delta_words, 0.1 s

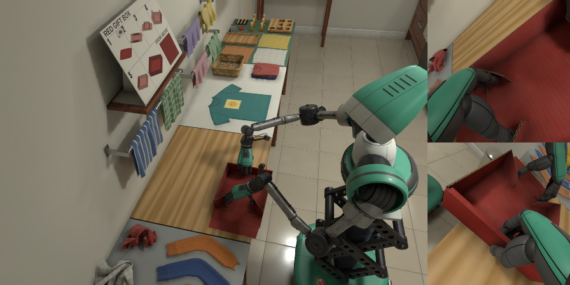R 112 1280 1142, 3 100 8, -15 8 -99, 3, tips 17 41 123, 19 59 125, 4 58 124, -12 55 121, -27 59 108. L 56 1271 944, 1 100 -1, 97 -1 -24, 96, tips 16 7 123, 21 -102 125, 4 -106 125, -12 -107 122, -28 -103 103. Base. Camera 1303, -4 68 73, 100 6 0

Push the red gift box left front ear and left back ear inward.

R right 0 tipaway 0 close 3t499534481i500474488m500491496r501496498l501499500 L right 1 away 3t500500501i501496498m500500500r500500500l500499500
